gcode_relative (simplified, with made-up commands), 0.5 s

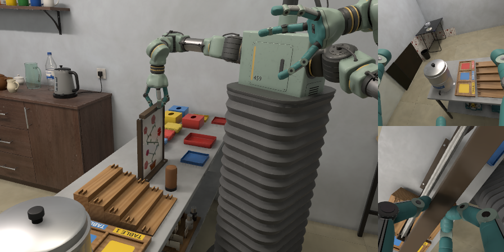R 302 -413 330, -2 -5 -100, -50 86 -3, 18, tips 0 -23 145, 5 13 140, -5 13 140. L 422 210 657, 74 -61 -29, -59 -79 15, 142, tips 0 82 147, 71 -41 147, -71 -41 147. Base. Camera 1033 602 694, -63 -69 -34, -75 66 4

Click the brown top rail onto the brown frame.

T1 G91 G1 X8.8 Y-17.2 Z-10.6 A0.3 B-1.2 C0.0 S28.0
